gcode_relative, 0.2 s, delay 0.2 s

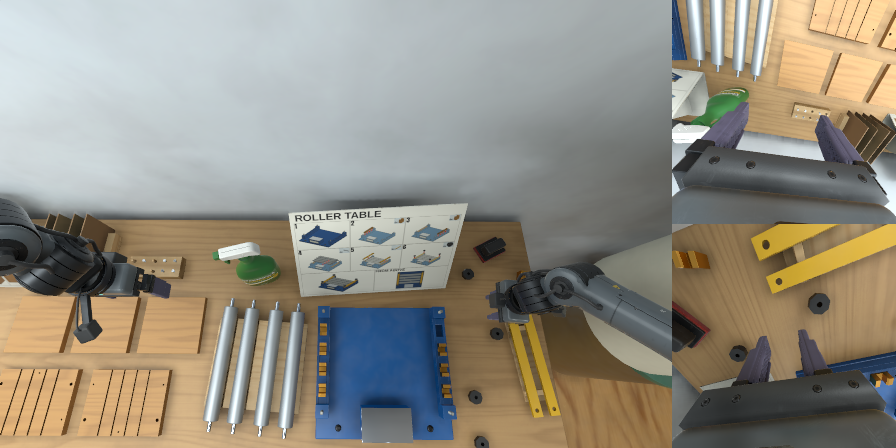R 328 -415 77, 0 0 -100, -100 8 0, 40. L 330 390 312, 0 0 -100, 0 100 0, 94. Base. Head 0 69. Camera 216 0 964, 36 0 -93, 0 -100 0

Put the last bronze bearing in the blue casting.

T1 G91 G1 X9.7 Y-12.4 Z-1.6 A0.2 B0.1 C8.2 S40.4
